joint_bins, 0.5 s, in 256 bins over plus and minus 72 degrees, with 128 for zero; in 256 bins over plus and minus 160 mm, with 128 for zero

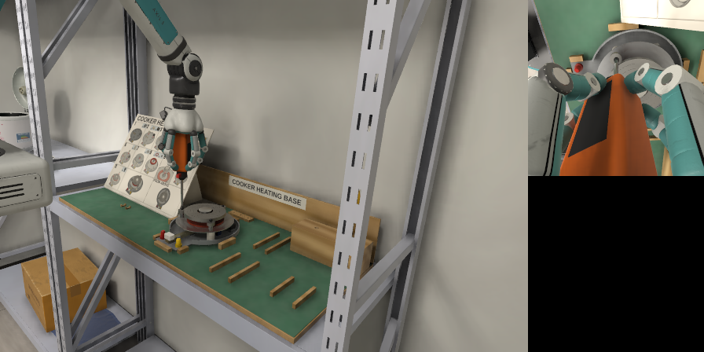R joints -3 23 112 1 46 62, 542 28 206, -2 1 -100, 50 -87 -2, 41, tips 0 -28 146, 25 -10 146, 17 23 145, -18 23 145, -26 -10 146. Torso joints 839. Base. Camera -56 -703 451, 77 58 -28, 62 -78 6

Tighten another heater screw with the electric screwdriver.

128 128 128 128 128 128 42 128 128 128 129 127 129 129 128 128 128 128 128 128 128 128 128 128 128 128
